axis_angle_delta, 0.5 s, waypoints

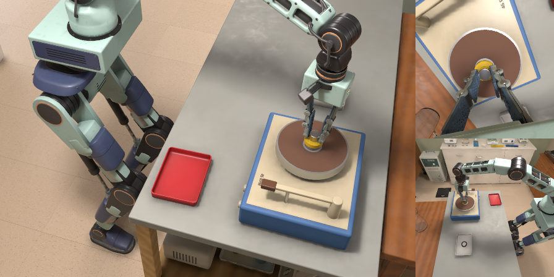R 683 -162 944, 1 -1 -100, -98 22 -1, 25. Base. Camera 667 -1010 1822, -19 64 -75, 95 30 1

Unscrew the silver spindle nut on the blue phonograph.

position: -0.1 -0.1 0.0; rotation: -0.01 0.01 1.00 64.0; gripper: 1.9
base: 0.0 0.0 0.0
